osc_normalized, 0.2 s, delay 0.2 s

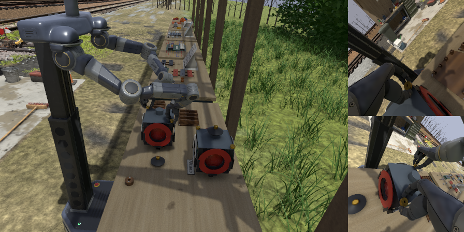R 539 -74 213, 0 1 -100, -71 71 0, 24, tips 16 27 125, 24 66 126, 7 66 125, -10 40 66, -21 39 60. L 382 82 214, 0 0 -100, 96 -28 0, 19, tips 15 -30 124, 24 -63 126, 6 -63 126, -10 -43 56, -22 -42 51. Base. Camera 553 -1158 841, 0 87 -48, 100 3 5

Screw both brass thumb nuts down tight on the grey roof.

[0.000, -0.002, 0.000, 0.000, 0.000, 0.000, 0.56, 0.000, -0.012, -0.004, 0.001, 0.036, -0.002, -0.003, 0.004, -0.005, 0.006, 0.000, 0.004, 0.000, 0.000, 0.000, 0.000, 0.000, 0.000, 0.000, 0.000, 0.000, 0.38, 0.000, 0.026, -0.006, -0.005, -0.034, -0.006, 0.000, -0.034, -0.005, 0.001, 0.008, 0.013, -0.003, 0.006, 0.007, 0.000, 0.000, 0.000]
